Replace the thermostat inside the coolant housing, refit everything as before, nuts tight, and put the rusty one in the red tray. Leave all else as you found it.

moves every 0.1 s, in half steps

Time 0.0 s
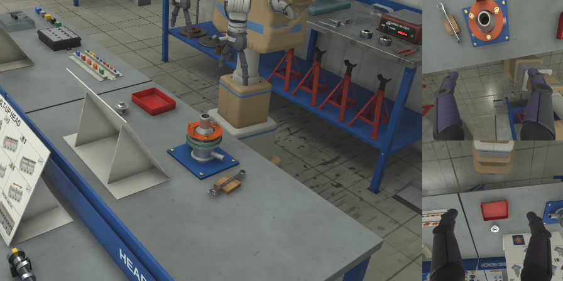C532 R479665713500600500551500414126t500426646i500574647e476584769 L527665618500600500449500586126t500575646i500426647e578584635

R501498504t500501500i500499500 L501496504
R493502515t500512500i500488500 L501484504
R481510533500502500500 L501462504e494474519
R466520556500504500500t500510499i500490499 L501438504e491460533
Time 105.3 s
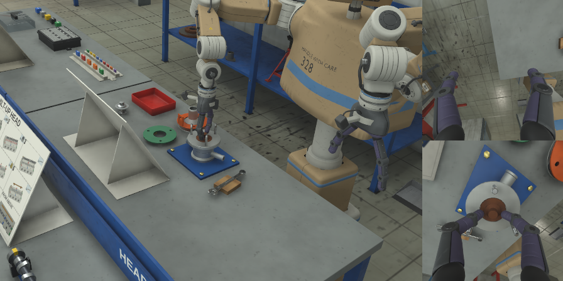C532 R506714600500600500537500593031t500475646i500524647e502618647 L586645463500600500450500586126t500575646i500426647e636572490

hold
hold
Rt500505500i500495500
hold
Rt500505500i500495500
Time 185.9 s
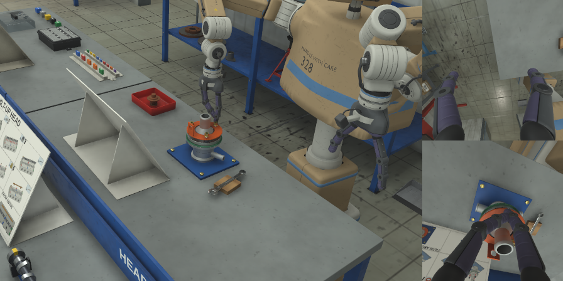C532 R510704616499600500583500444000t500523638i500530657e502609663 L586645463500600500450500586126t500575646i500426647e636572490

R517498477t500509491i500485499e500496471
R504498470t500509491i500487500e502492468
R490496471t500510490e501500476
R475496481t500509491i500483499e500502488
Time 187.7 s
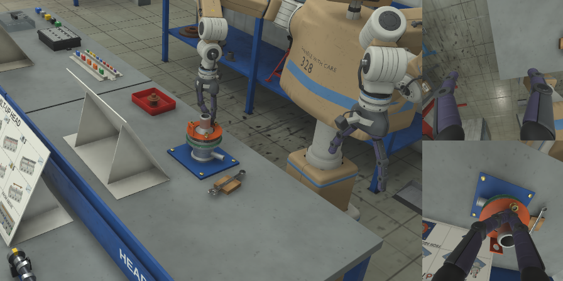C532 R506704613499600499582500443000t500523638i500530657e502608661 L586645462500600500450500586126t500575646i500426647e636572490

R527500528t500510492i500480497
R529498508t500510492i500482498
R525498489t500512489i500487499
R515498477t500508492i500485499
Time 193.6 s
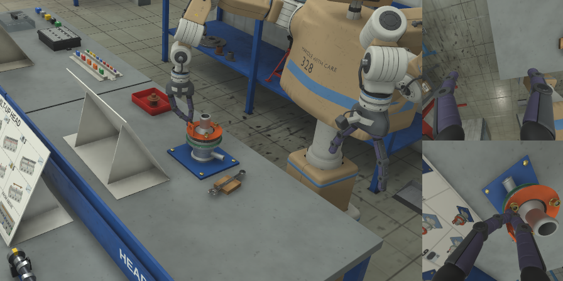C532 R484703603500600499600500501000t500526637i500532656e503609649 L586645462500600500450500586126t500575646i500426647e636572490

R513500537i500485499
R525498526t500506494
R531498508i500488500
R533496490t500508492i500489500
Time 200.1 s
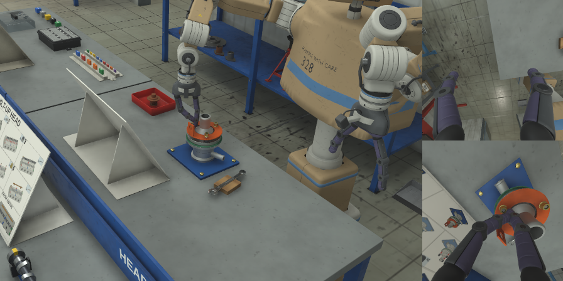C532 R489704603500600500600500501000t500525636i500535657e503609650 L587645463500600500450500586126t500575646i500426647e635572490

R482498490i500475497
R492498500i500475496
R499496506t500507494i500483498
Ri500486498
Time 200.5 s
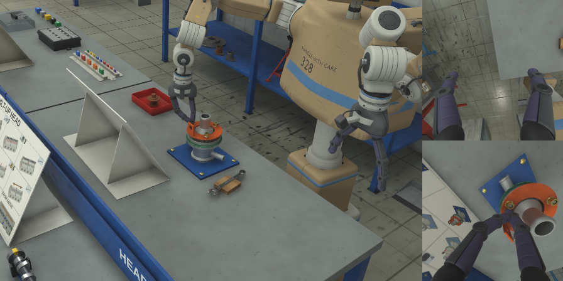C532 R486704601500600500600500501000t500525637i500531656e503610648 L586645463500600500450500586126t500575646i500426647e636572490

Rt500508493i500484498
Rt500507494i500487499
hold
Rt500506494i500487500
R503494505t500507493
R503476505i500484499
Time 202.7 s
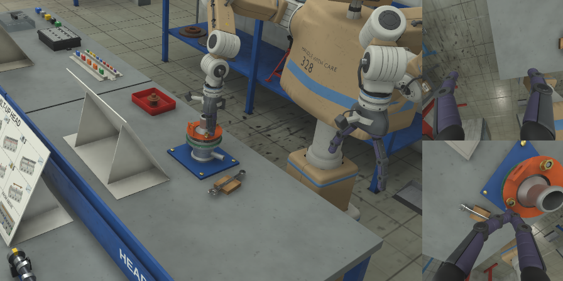C532 R510703578500600500525500597000t500526636i500533656e512603626 L586645463500600500450500586126t500575646i500426647e636572490

R475506493500500500500t500505495i500486499
R472498498
R472498507i500486500
R475498521i500484500
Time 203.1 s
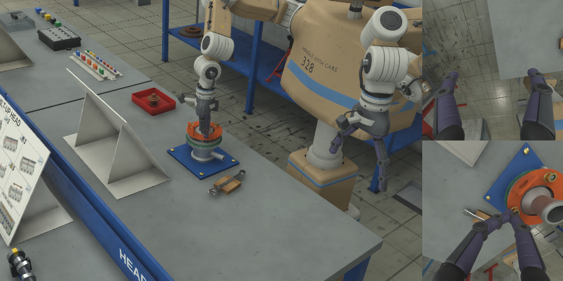C532 R504703577500600500525500597000t500525637i500532657e512605625 L587645462500600500450500586126t500575646i500426647e636572490

R488498530t500506494i500486500
R503498533t500507493i500486499
R521498529t500510490i500488499
R533498517i500489500
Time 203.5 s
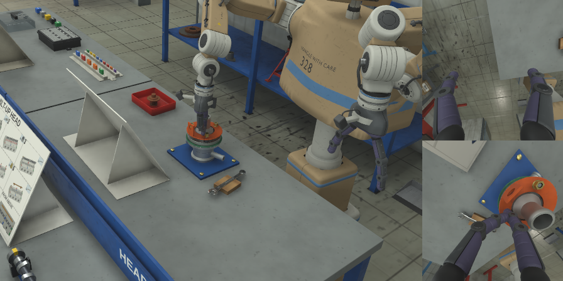C532 R504704583499600500525500597000t500523637i500531657e510604630 L586645463500600500450500586126t500575646i500426647e636572490

R538496502t500509491i500485499e506496491
R534496484i500481499e510500480
R517498475t500508493i500476498e511506474
R497498473i500474497
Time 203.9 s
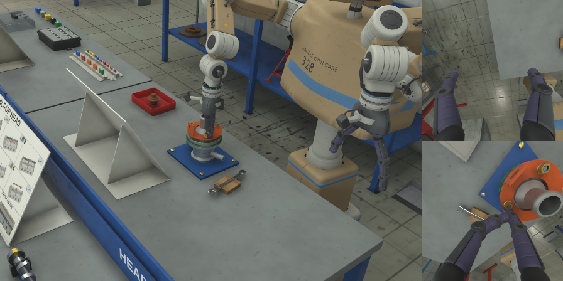C532 R509704579500600500525500597000t500523637i500533658e512604627 L587645463500600500450500586126t500575646i500426647e636572490

R484498480t500510492i500483498
R476498495t500508494i500487498
R476498507i500488498
R481498521t500508493i500487498
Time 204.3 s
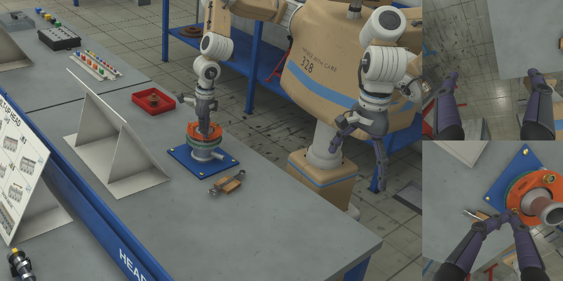C532 R504704578500600500525500597000t500524637i500531657e512605625 L586645463500600500450500586126t500575646i500426647e636572490

R492498527t500509493i500488498
R506498530i500488499
R518498530t500511490
R532498521t500508493i500488500
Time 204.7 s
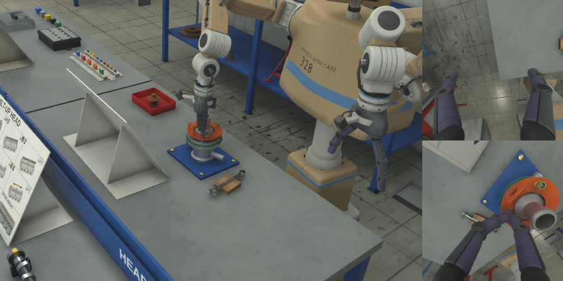C532 R503704582499600500525500597000t500524637i500531656e511603629 L586645462500600500450500586126t500575646i500426647e636572490

R541500508t500508492i500488500
R536498485t500508492i500483499
R518498473t500508493i500478498
R498498471i500475497
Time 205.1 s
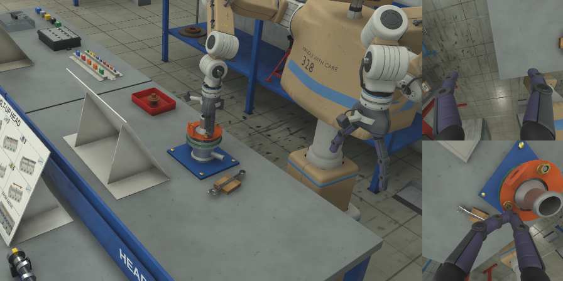C532 R509704579500600500525500597000t500525636i500533657e512604627 L587645463500600500450500586126t500575646i500426647e636572490

R484498478t500507494i500483498
R476498495t500508493i500485498
R478498510t500507495i500487498
R483498521t500508493i500485498
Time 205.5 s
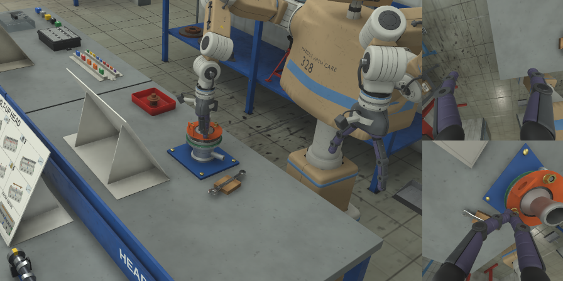C532 R504704578500600500525500597000t500525637i500531656e512605625 L586645463500600500450500586126t500575646i500426647e636572490

R492498527t500508494i500488498
R506500530t500509493i500489499
R518500532t500507494i500488499
R532500521t500508493i500487500
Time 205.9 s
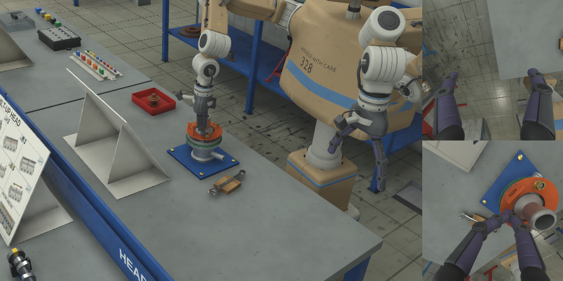C532 R504704583499600500525500597000t500525637i500531656e510604630 L586645463500600500450500586126t500575646i500426647e636572490

R542500506t500508492i500486500
R534496482t500507493i500479498
R520498473t500507494i500476497
R506498481i500474497
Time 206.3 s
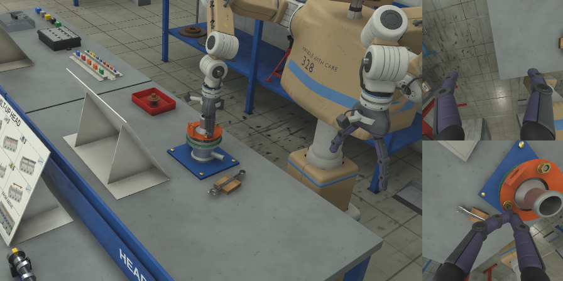C532 R509704580500600500525500597000t500525637i500532657e512604627 L587645463500600500450500586126t500575646i500426647e636572490

R499498494t500508493i500481497
Rt500507495i500486498
Rt500507494i500485498
Rt500508494i500488498
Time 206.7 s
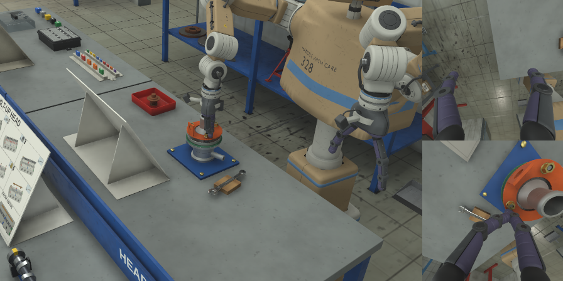C532 R509704579500600500525500597000t500525637i500532656e512605627 L586645463500600500450500586126t500575646i500426647e636572490

Ri500487499
Rt500506495i500487499
Rt500505496
R499498504
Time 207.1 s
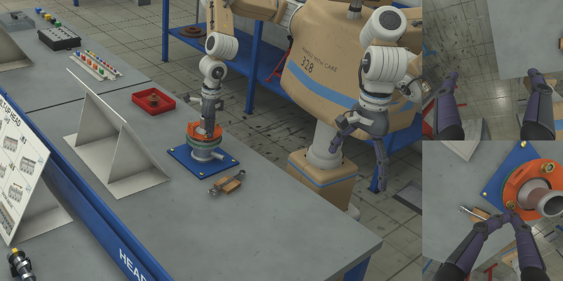C532 R509704579500600500525500597000t500526637i500533656e512605627 L586645463500600500450500586126t500575646i500426647e636572490

R493498496i500486498
R484496491
R476498495
R474498507i500487499
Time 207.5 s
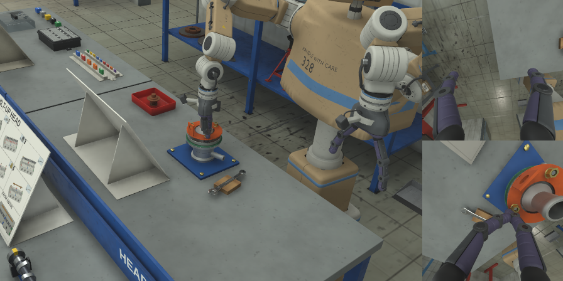C532 R506704577500600500525500597000t500526637i500532656e512605625 L587645462500600500450500586126t500575646i500426647e636572490

R478500520t500505495i500485499
R490500529i500486500
R505498534t500506494i500488500
R521498529i500488500
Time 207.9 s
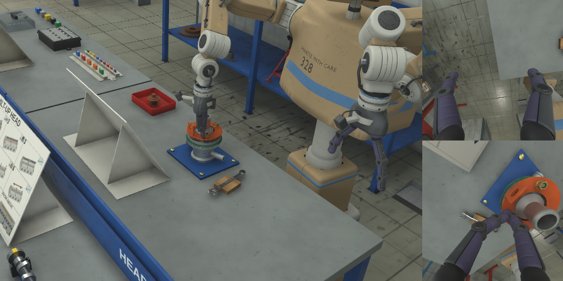C532 R503704581499600499525501597000t500523638i500529656e511605629 L586645463500600500450500586126t500575646i500426647e636572490

R533498517t500508493
R537498499i500486499
R530498482t500509492i500480498
R516498473i500478498
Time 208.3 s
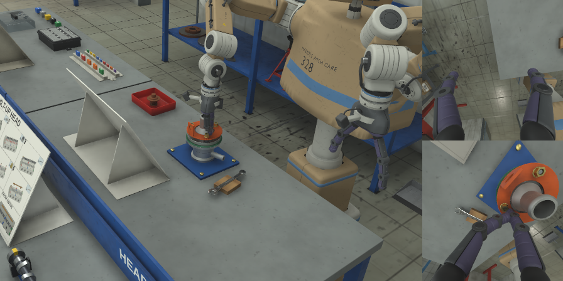C532 R509704581500600500525500597000t500525636i500534657e511604629 L587645463500600500450500586126t500575646i500426647e636572490

R498498471t500508493i500475497
R484498480t500506494i500480497
R476498495t500507494i500485498
R474498507t500508493
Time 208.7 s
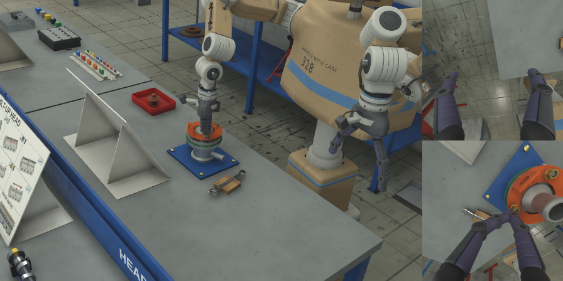C532 R506704577500600500525500597000t500524637i500531657e512606625 L586645462500600500450500586126t500575646i500426647e635572490

R480498520t500509493i500484497
R490498529i500488498e495492515
R506498532t500511491i500489499
R521498529t500508494
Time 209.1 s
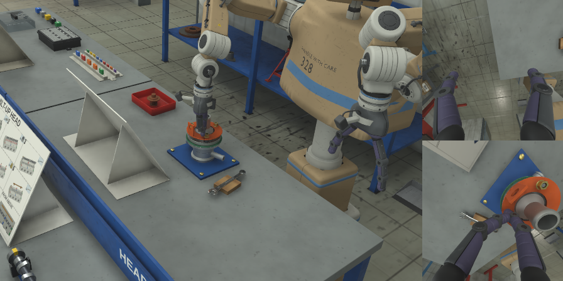C532 R503704581499600500525501597000t500525637i500531656e511604628 L586645462500600500450500586126t500575646i500426647e636572490

R533498517t500507493i500488500
R538498504t500508492i500485500
R532498484t500507493i500479498
R516498473t500506494i500475497
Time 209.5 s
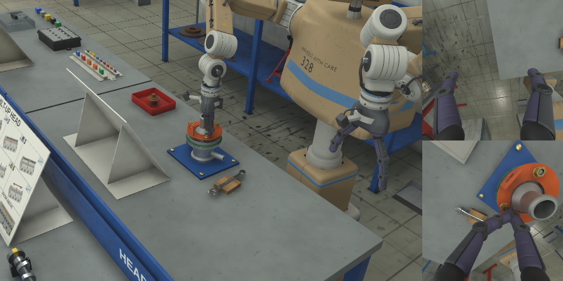C532 R509704581500600500525500597000t500526636i500534657e511604629 L587645463500600500450500586126t500575646i500426647e636572490

R498500471t500506495i500472496
R484498478
R476498495i500484498
R478498510t500509493i500487498
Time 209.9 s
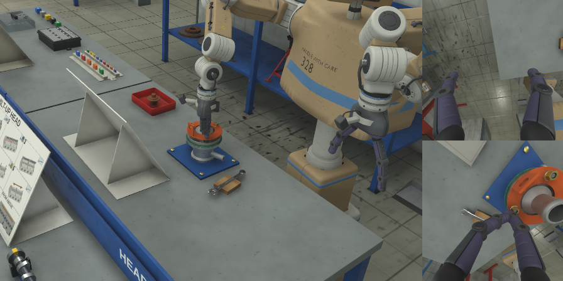C532 R505704577500600500525500597000t500525637i500531657e513605625 L586645462500600500450500586126t500575646i500426647e635572490

R484498519t500507495i500485497
R493498525t500507494i500488499
R506498530t500508493
R516500532i500489500
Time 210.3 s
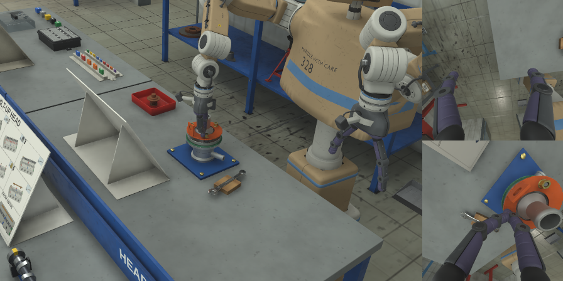C532 R503704581499600499525501597000t500524638i500529656e511604628 L586645462500600500450500586126t500575646i500426647e636572490

R532500525t500507493i500487500
R539500508t500507493i500488500
R538498485i500482498
R520498471
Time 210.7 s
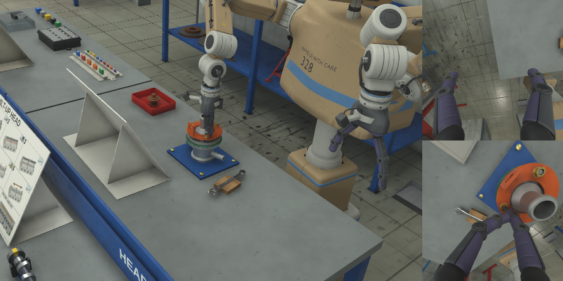C532 R509704581500600500525500597000t500525636i500533657e511604629 L587645463500600500450500586126t500575646i500426647e636572490

R498498469t500508494i500477497
R482498478i500482498
R476498495i500487499
R478498510t500507494i500485498
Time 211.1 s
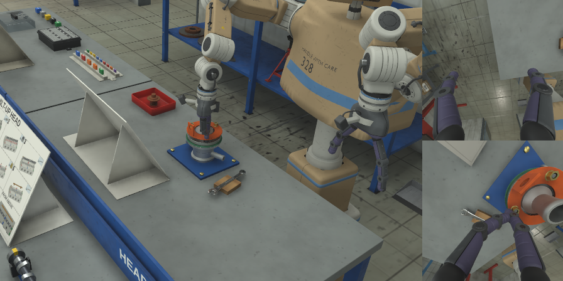C532 R505704577500600500525500597000t500525637i500532657e513605625 L586645462500600500450500586126t500575646i500426647e635572490

R483498521t500508493i500487498
R492498527t500508494i500485497
R506498532t500507494i500489499
R518498532i500488499
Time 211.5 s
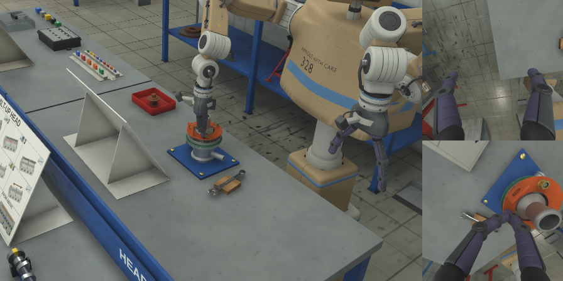C532 R503704581499600500525501597000t500524637i500530656e511605629 L586645462500600500450500586126t500575646i500426647e636572490

R532498521t500509492i500487500
R540498504t500507493i500488500
R534496482t500506494i500479498
R520498473
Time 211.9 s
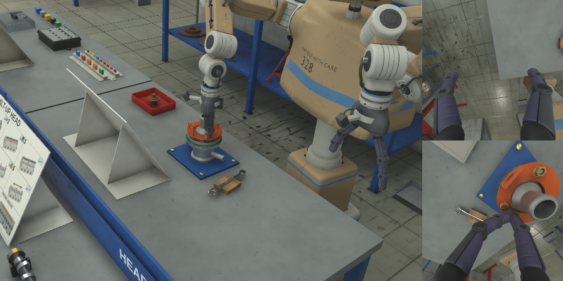C532 R509704581500600500525500597000t500525636i500533657e511604629 L587645463500600500450500586126t500575646i500426647e636572490

R506498479t500506495i500475496
Rt500508493i500481497
Rt500509493i500487498
Rt500507494i500488499
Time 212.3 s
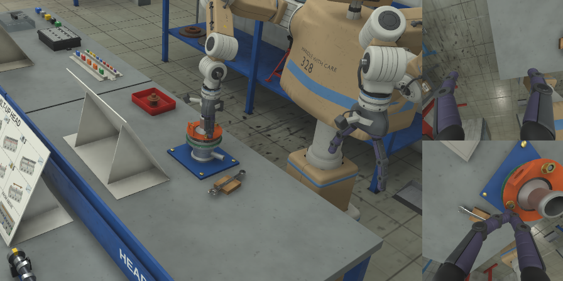C532 R509704579500600500525500597000t500525637i500532656e512605627 L586645463500600500450500586126t500575646i500426647e635572490

Rt500507494i500488499
Rt500508494
hold
hold
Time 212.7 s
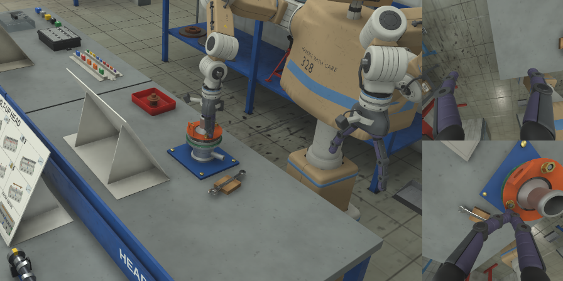C532 R509704579500600500525500597000t500526637i500533656e512605627 L586645463500600500450500586126t500575646i500426647e636572490

Ri500483497
R501498504t500505496i500485498
Rt500507494i500486498
R499498506t500506495
Ri500486499
Rt500506494
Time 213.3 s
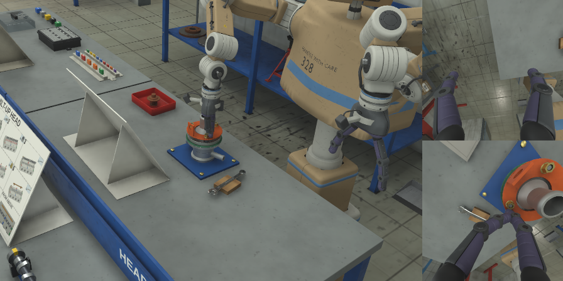C532 R509704579500600500525500597000t500526636i500533656e512605627 L587645463500600500450500586126t500575646i500426647e636572490

Ri500486500
hold
R501488506
R501468506500504500500t500507494i500486499
R502454513500516500500t500506494
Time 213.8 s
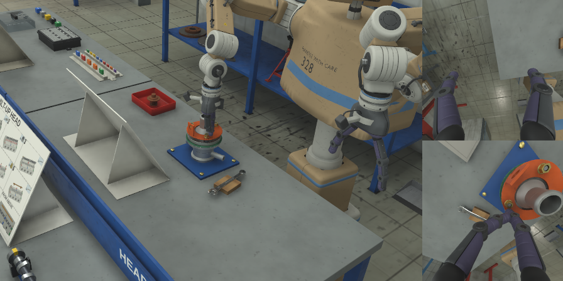C532 R509702580500600500526500597000t500525637i500533657e512603628 L586645463500600500450500586126t500575646i500426647e636572490

R507456524500536500500i500486498e500472522
R511462537500558500500t500506495
R511466545500574500500i500486498
R511468547500576500500
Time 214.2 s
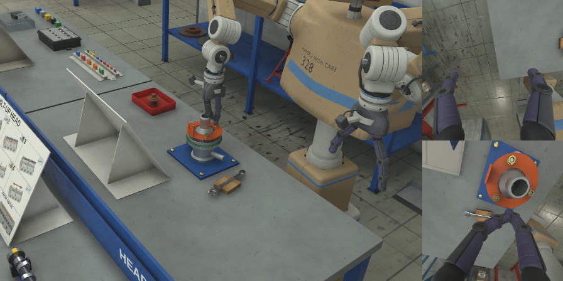C532 R511693586500600499561501580000t500526636i500532656e510598636 L586645463500600500450500586126t500575646i500426647e636572490

R512472543500570498500t500507495i500487499
R509476535500556498500t500507494
R507484524502540500500t500505495
R505490515502524500500t500505495
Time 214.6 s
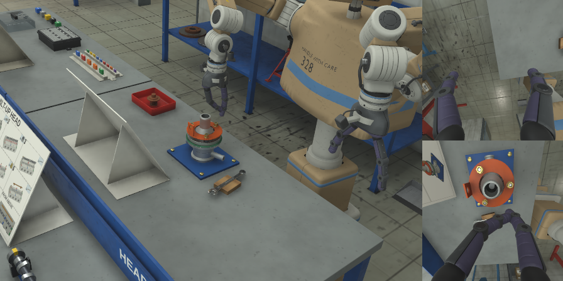C532 R512689593500600499588501548000t500526636i500533656e508597643 L586645463500600500450500586126t500575646i500426647e636572490

R503494507500510498500
R501496504
R501498504500500500500
hold
